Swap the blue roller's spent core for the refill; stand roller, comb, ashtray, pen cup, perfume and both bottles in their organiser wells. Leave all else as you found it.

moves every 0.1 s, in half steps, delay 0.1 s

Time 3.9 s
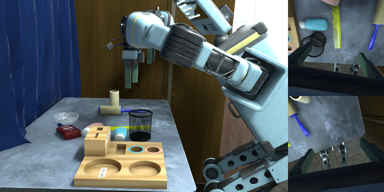C514 R510534578500600500516500599110e552497641 L489547494500600499516501599110e526506427

hold
B500502498
B500509494
B500517489
B500524485
B500529482
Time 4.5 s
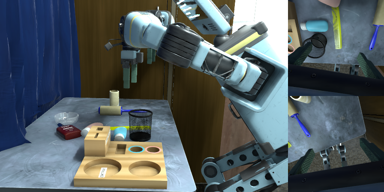C514 R511534576500600500518500598110e553497638 L488547493500600499518501598110e524506425

B500531480
B500530480
B500526483
B500519487
B500511492
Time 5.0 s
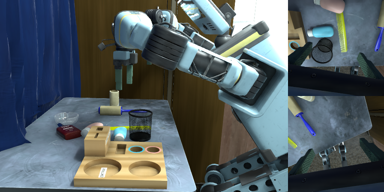C514 R511534568500600500525500597110e558497628 L483547487500600499525501597110e514506417

hold
hold
hold
hold
hold
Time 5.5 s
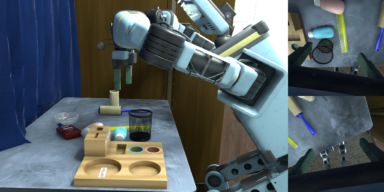C514 R511534568500600500526500597110e559497626 L482547487500600499526501597110e512506416

hold
hold
R503496506499504496500 L499508518500498500500
R506492513497510490500 L498516539500494500500
R509486521494518487500 L497526563500490500500
R514482526493522483500 L497532579500486500460
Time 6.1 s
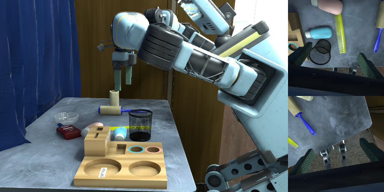C514 R512533569503600499529500596110e559497626 L482549490500600500524501597110e510507419

R516480528493524479500 L497538591500486500460e473500577
R515480530491526477500 L496538596500486500460e474502587
R515478530489526479500 L496540598500484500460e478508586
R514478528489524481500 L496540596502484500466e482510587
R512482525489522483500 L496538594502486500500
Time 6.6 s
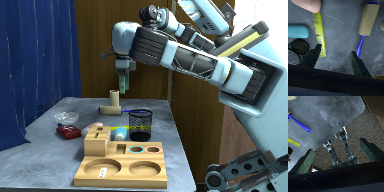C514 R516528577520597488550500587110e562498629 L481559514500600499510501599062e503508440

R509486521490518487500 L495538588502486500500
R506490515493512491500 L497534575500488500500
R505490509495508493500 L498530557500490502500
R503494504497506496500 L499530535
L498528516502498500500
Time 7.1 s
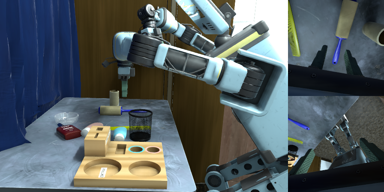C514 R518524582529593477562500579110e564499632 L480568536500600499498501600042e501512461

R500500498500500500500 L499518504
hold
hold
hold
L502514500
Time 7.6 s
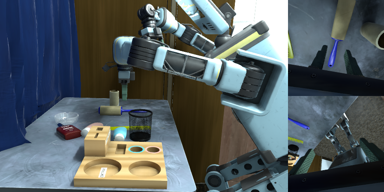C514 R518523582529593477563500578110e564499632 L480572538500600500498500600042e501515463

L502532502e498508500
L502550502
L504556501500500502500
L504556499
L502546500
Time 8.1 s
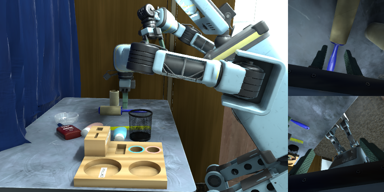C514 R518524582529593477563500578110e564499632 L481581538500600500498500600042e500518463

L500538500
L500528502
L500516500
hold
hold
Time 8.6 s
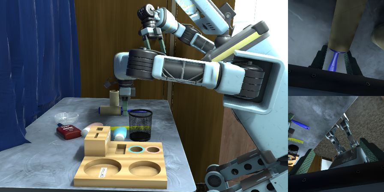C514 R518523582529593477563500578110e564499632 L481591538499600500498500600042e499523463

L500500500500500500460
L500500500500500500460
L500500500500500500460
hold
L500500500500500500465
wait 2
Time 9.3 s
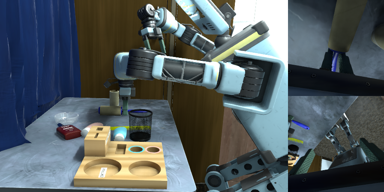C514 R518524582529593477563500578110e564499632 L481591538499600500498500600015e499523463

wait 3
L500480500
L500460500e503474504
L500438500e506462497
L502430500500504502500e506462497
L506434499499510504500e507464495
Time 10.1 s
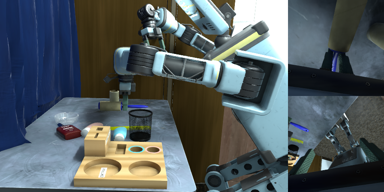C514 R518523582529593477563500578110e564499632 L481583538499600500498500600015e500519463

L510448501499516508500
L512456500502524512500
L516458500502530514500
L518458501502532514500
L520462501502532516500
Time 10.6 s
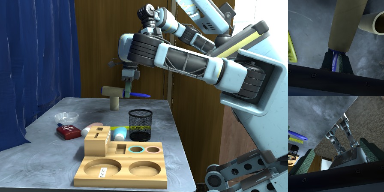C514 R518524582529593477563500578110e564499632 L484569538491600502515500599015e502511460

L520466501504532516500
L520468501506534515500e507476477
R493492497497506496500 L519470503506534513500
R489482494493512491500 L521472503508532513500
R482474488488518488500 L521476503508532513500
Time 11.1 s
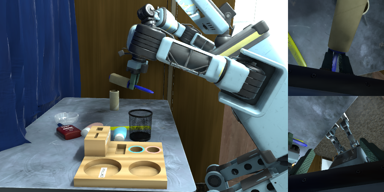C514 R518523581529592475564500577110e564499632 L489559539479597511545500589015e503505455

R476472485486524484460 L521478503510534513500
R471476482481528483460 L521478505510534513500
R469484482479530483460 L521480503510532513500
R469492482480528485473e491508495 L523482505512532510500e506498469
R469498482478528487500 L525484504514534510500
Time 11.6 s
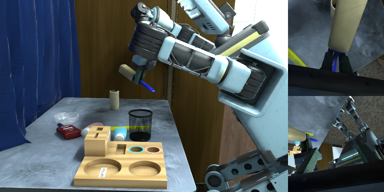C514 R511517577534583455580500560079e559500628 L495553540473593526570500571015e504504447

R469504480478530487500 L525488502514534510500
R467512483478530487500 L523490505513532508500
R467520485478526491500 L523494505513532508500
R472526486479524493500 L523496505513532508500
R479528483483520494500 L523498505513528506500
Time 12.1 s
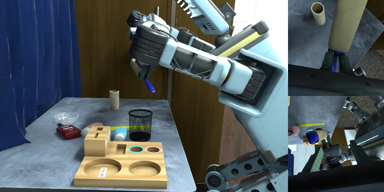C514 R502519573528567432593500538066e558506630 L501550541477586545589500546015e504507438

R485528482487516496500 L519500503510524503500
R493526479492508499500 L514502502508518501500
R501522478496504499500 L510502501504512501500
R502512486 L506500499502506502500
R501504496 L502500500
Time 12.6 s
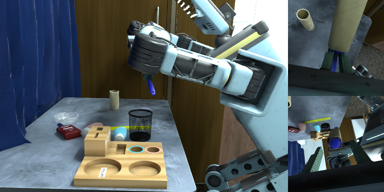C514 R499526567522559422596500526066e559512633 L506550542484581557596500527015e503512433

hold
R500500500
R502500498
R504506485500500502500
R506512471
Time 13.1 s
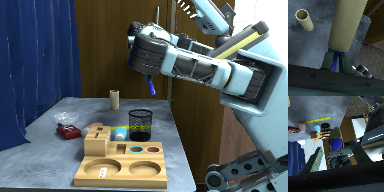C514 R500526566521559422597500526066e559513634 L506550542484581557596500527015e503512433

R510520460e498498498
R512526456
R512528458
R510530460
R508526469
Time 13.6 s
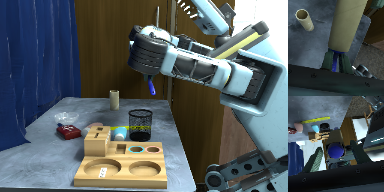C514 R502532555521559422597500526066e559513634 L506550542484581557596500527015e503512433

R507518477
R504508487
hold
hold
R500500500500500502471
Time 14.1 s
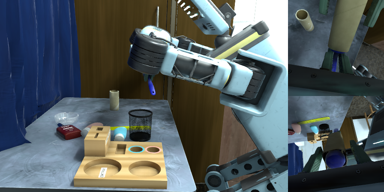C514 R504536551521559422597500526066e558515633 L506550542484581557596500527015e503512433

hold
hold
hold
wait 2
R497492510502500498500
R493484521
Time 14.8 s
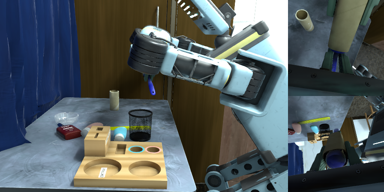C514 R503536551520559422597501526042e558515633 L506550542484581557596500527015e503512433

R492480527
R492478529 L500500500
R490468542500498498500
R486460555e506482497
R485454561500500500500
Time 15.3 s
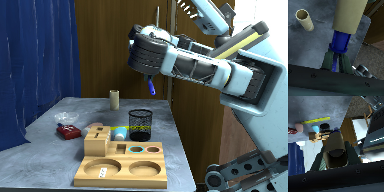C514 R501530559522559422596500526041e558513633 L506550542484581557596500527015e503512433

R485454561
R486458555
R485466547
R481482535504500501500
R472502530508500503500
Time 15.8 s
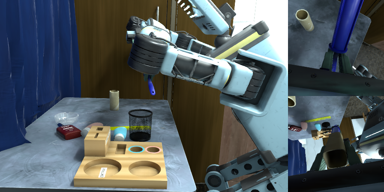C514 R497519574522559422596499526041e558509631 L506550542484581557596500527015e503512433

R452528529517500504500
R434548532525502506500
R428564531531502508500
R434572530536502509500
R445576522540502510500
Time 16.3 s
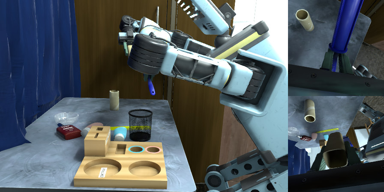C514 R484527583518572433597499526041e548508619 L506550542484581557596500527015e503512433

R456574517540502510500
R467574509538502511500e494496489
R476574503538502511500e501496504
R490572497538502509500e510496515
R501572492538502509500
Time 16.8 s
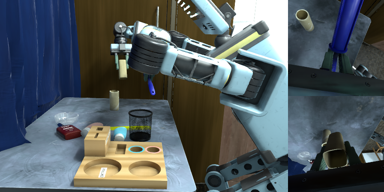C514 R473547586510592463597499524041e544509611 L506550542484581557596500527015e503512433

R516568484538500509500
R529566476534500509500
R534562473527502508500
R533556475521502505500
R522546483512500502500
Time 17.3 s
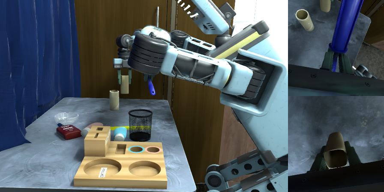C514 R477565581502600494597500522041e547506616 L506550542484581557596500527015e503512433

R511536492506500501500
R504520499
hold
hold
hold
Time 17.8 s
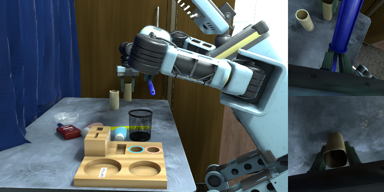C514 R481573579500600500598500522041e547507617 L506550542484581557596500527015e503512433

R500512500
R500526500e498504498
R500530500
R500524498
R500516500
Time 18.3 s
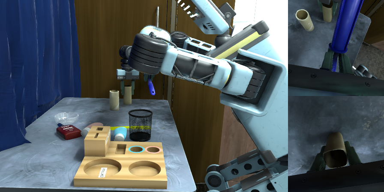C514 R481578579500600500598500522041e547508617 L506550542484581557596500527015e504512433

hold
hold
hold
R500500500500500500521
hold
hold
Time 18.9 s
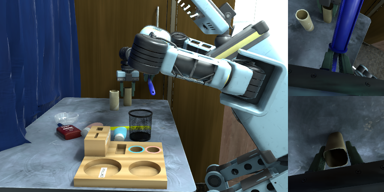C514 R481579579500600500598500522054e547509617 L506550542484581557596500527015e504512433

hold
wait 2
R500482500
R500464500
R500442498
R497432496
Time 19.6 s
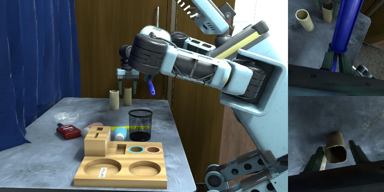C514 R481575579500600500598500522062e547508617 L506550542484581557596500527015e503512433

R492432489
R487444482500500500503
R477452467
R467460456
R460478449
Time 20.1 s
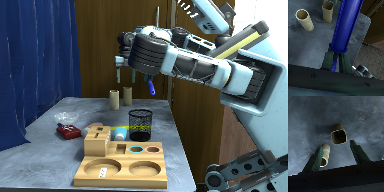C514 R478559575500600500598500522065e546502611 L506550542484581557596500527015e503512433

R458498448
R462518451500498502500
R468528460
R478530471
R485524482
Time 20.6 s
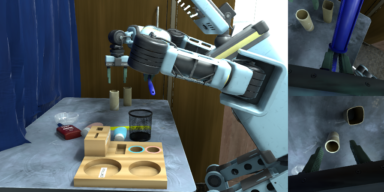C514 R468560562500600500597500523065e538506595 L506550542484581557596500527015e503512433

R493512491
hold
R500500500
hold
R500504500
R499518496
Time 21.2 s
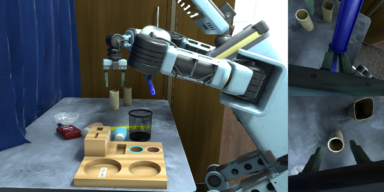C514 R466563560499600500597501523065e537509592 L506550542484581557596500527015e504512433

R501534494e496510499
R501546492e495514497 Le500494500
R499550494500502498500
R499548496
R500552500500500500500
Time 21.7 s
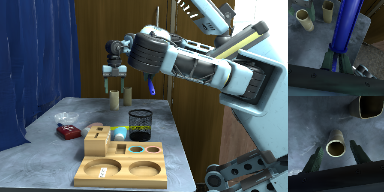C514 R466572558500600500597500522065e536512591 L506550542484581557596500527015e504511433

R500548500
R500546500
R500540500
R500532500
R500520500
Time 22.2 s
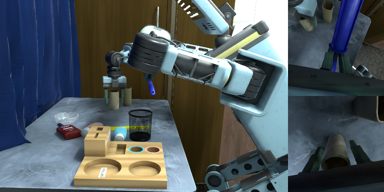C514 R466584558500600500597500522065e534518592 L506550542484581557596500527015e504511433

hold
hold
R500498500500500500477
hold
hold
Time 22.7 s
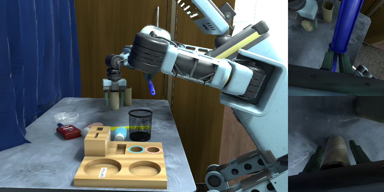C514 R466587558500600500597500522057e534519592 L506550542484581557596500527015e504511433

hold
hold
hold
R500482502
R497462505496500499500
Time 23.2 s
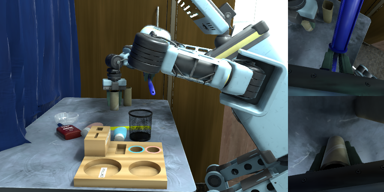C514 R466587558500600500597500522043e534519592 L506550542484581557596500527015e504511433

R488444516490500497500
R480440527483500496500
R479434537475498496500
R484430541471498492500
R496424541466498491500
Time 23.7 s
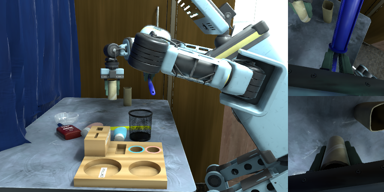C514 R462573563503599488597500523043e535517593 L506550542484581557596500527015e504511433

R509420533464498491500
R522416529465498493500
R534414523464498491500
R546414522464498491500
R555416516464498491500
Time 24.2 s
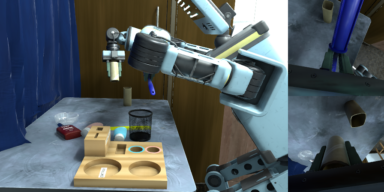C514 R466551573511589457597500525043e536515595 L506550542484581557596500527015e504511433

R567418512464500489500
R576420505464500489500e553482599
R581426498468498490500
R582434494473498492500
R571450490479498493500
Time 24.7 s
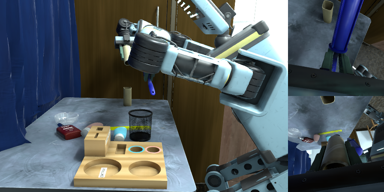C514 R483529575518570431597500526043e548510619 L506550542484581557596500527015e504511433

R561464487483500494500
R542484482487500496500
R525500480
R512506484
hold
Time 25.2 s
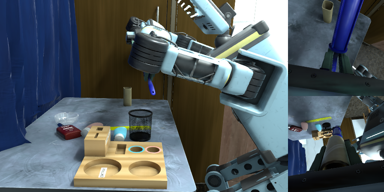C514 R497521572521560422596500526043e557511632 L506550542484581557596500527015e504511433

R500500498498500500496
R500500500498500500509
R500500500500500500500
R500500500502500500497
R500500500500500500509
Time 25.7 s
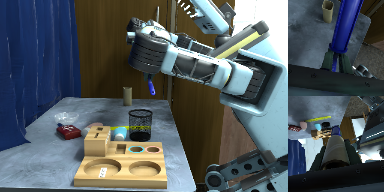C514 R498521571521559422596500526043e558512632 L506550542484581557596500527015e504511433

R500500500500500500500
R500500500500500500497
R500500500500500500509
hold
R500500500500500500497 B500500504
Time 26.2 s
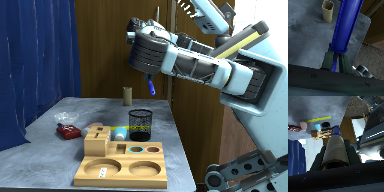C514 R498521571521559422596500526042e558512632 L506550542484581557596500527015e504511433

R500500500500500500509 B500501511
B500502521
B500502531
B501503540
R500500500500500500509 B501504548
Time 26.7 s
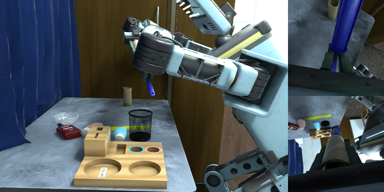C514 R494521563526559424595500532043e551512628 L504550534481581556595500532015e508511426

B501505555
B500505562
B500505568
R500500500500500500509 B500506573
R500500500 B501506577
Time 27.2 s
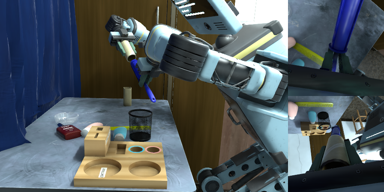C514 R485521533541559431586500551043e526512608 L500550507470581551586500552015e527511401

B501507580
B501507582
B500507582
B500506581
B501506579
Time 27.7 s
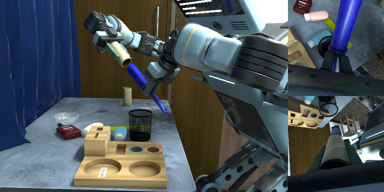C514 R483521488560559446566500575044e500512572 L505550468456581539566500575015e562511375

B501506576
B501506572
B500506567
R500500500500500500509 B500505561
R500500500 B500504554
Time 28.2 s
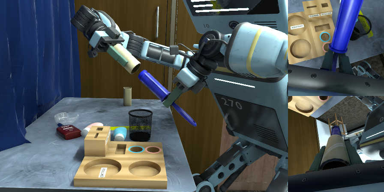C514 R493521447573559465543500590044e486512533 L520550434447581526543500590015e600511361

B501503546
B501503538
B500503529
B500502520
R500498502500500500509 B500501510
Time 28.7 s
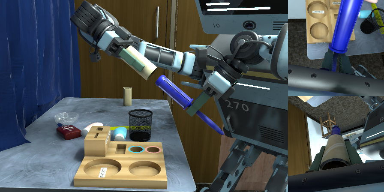C514 R504521425578559478528500596045e483512508 L533550417443581517528500596015e624511358

hold
hold
hold
hold
hold
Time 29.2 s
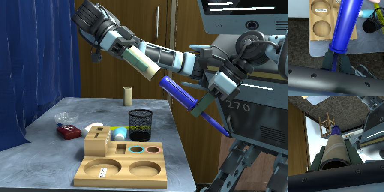C514 R505521423578559479526500597045e483512506 L534550416443581516526500596015e626511358

hold
R512508498
R521516495
R525520492
R523518493
R523516495
